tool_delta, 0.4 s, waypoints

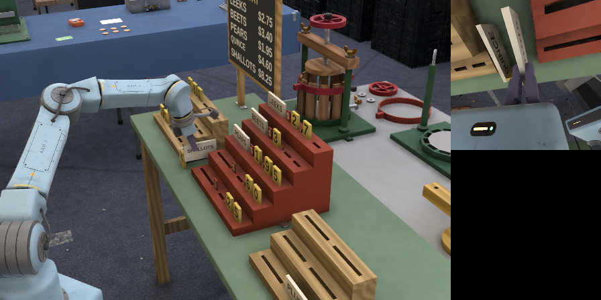R -120 807 1502, 24 97 8, 35 -1 -94, 6. Base. Camera 893, -1 48 88, 100 3 0

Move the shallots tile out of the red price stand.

R493499527501501498494 B500500500
